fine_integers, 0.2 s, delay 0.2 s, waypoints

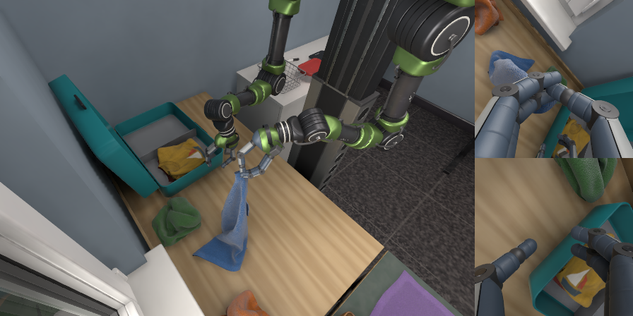R 449 -100 172, 42 0 -91, 79 -50 36, 40, tips 0 -29 145, 12 28 146, -12 28 147. L 490 106 372, 74 0 -67, 48 -71 52, 0, tips 0 0 140, 12 0 143, -12 -2 144. Base. Camera 773 421 942, -41 -49 -77, -80 60 3
44921,-9980,17184,24906,14350,5463,3955,0,-2892,14523,1152,2792,14646,-1151,2754,14659,49046,10639,37204,24210,10074,10726,0,0,-33,13956,1151,-27,14286,-1152,-243,14364,0,0,0

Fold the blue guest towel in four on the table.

44924,-9929,17926,25035,14295,5542,3885,0,-2823,14516,1151,2810,14644,-1151,2713,14651,48940,10632,37950,24209,10069,10732,0,0,-1909,12711,1151,1630,13298,-1152,1661,13268,-12,-20,1
